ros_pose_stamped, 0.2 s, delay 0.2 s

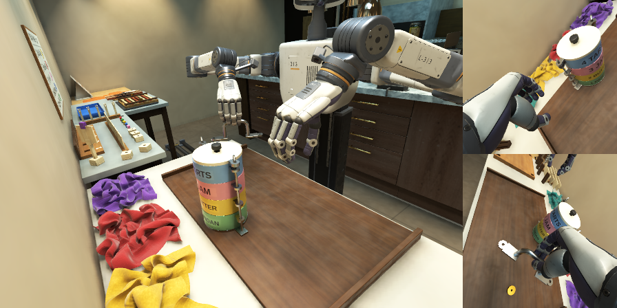R 475 -44 223, -1 0 -100, 62 78 -1, 6, tips 16 36 124, 21 58 125, 5 56 125, -12 55 121, -28 54 109. L 640 302 268, 4 -1 -100, -86 51 -3, 36, tips 15 -21 124, 22 -72 125, 4 -72 125, -12 -73 122, -28 -74 110. Base. Camera 1019 556 488, -58 -69 -43, -73 68 -10
right_pose: {position: {x: 0.4750, y: -0.0444, z: 0.2225}, orientation: {x: -0.331, y: -0.944, z: 0.002, w: 0.003}}
right_gripper: {position: 0.0060}
right_thumb: {thumb_x: 0.0156, thumb_y: 0.0362, thumb_z: 0.1242}
right_index: {index_x: 0.0207, index_y: 0.0580, index_z: 0.1253}
right_middle: {middle_x: 0.0045, middle_y: 0.0564, middle_z: 0.1254}
right_ring: {ring_x: -0.0121, ring_y: 0.0552, ring_z: 0.1209}
right_little: {little_x: -0.0275, little_y: 0.0539, little_z: 0.1092}
left_pose: {position: {x: 0.6401, y: 0.3023, z: 0.2680}, orientation: {x: -0.496, y: 0.868, z: -0.012, w: 0.013}}
left_gripper: {position: 0.0365}
left_thumb: {thumb_x: 0.0146, thumb_y: -0.0207, thumb_z: 0.1243}
left_index: {index_x: 0.0216, index_y: -0.0720, index_z: 0.1250}
left_middle: {middle_x: 0.0043, middle_y: -0.0723, middle_z: 0.1252}
left_ring: {ring_x: -0.0123, ring_y: -0.0734, ring_z: 0.1220}
left_little: {little_x: -0.0276, little_y: -0.0744, little_z: 0.1097}
base: {forward: 0.0000, left: 0.0000, turn_left: 0.000}

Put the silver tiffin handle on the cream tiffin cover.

right_pose: {position: {x: 0.5109, y: 0.0247, z: 0.2608}, orientation: {x: -0.486, y: -0.874, z: 0.000, w: 0.002}}
right_gripper: {position: 0.0000}
right_thumb: {thumb_x: 0.0169, thumb_y: 0.0548, thumb_z: 0.1171}
right_index: {index_x: 0.0201, index_y: 0.0472, index_z: 0.1212}
right_middle: {middle_x: 0.0048, middle_y: 0.0497, middle_z: 0.1225}
right_ring: {ring_x: -0.0118, ring_y: 0.0538, ring_z: 0.1203}
right_little: {little_x: -0.0277, little_y: 0.0547, little_z: 0.1092}
left_pose: {position: {x: 0.6395, y: 0.3017, z: 0.2682}, orientation: {x: -0.496, y: 0.868, z: -0.012, w: 0.013}}
left_gripper: {position: 0.0366}
left_thumb: {thumb_x: 0.0148, thumb_y: -0.0202, thumb_z: 0.1243}
left_index: {index_x: 0.0215, index_y: -0.0720, index_z: 0.1250}
left_middle: {middle_x: 0.0044, middle_y: -0.0724, middle_z: 0.1252}
left_ring: {ring_x: -0.0122, ring_y: -0.0727, ring_z: 0.1219}
left_little: {little_x: -0.0278, little_y: -0.0739, little_z: 0.1096}
